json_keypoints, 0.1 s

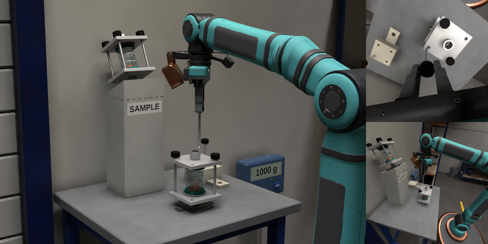R 534 154 280, 1 0 -100, -91 41 -1, 25. Camera -888 584 529, 95 -25 -19, -26 -97 1
{"arm": {"points": [533.0, 153.7, 400.1, 554.2, 144.3, 280.3, 513.7, 162.7, 279.9]}}

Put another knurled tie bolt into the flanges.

{"arm": {"points": [531.9, 158.2, 394.5, 542.0, 155.3, 274.5, 522.6, 161.3, 274.5]}}
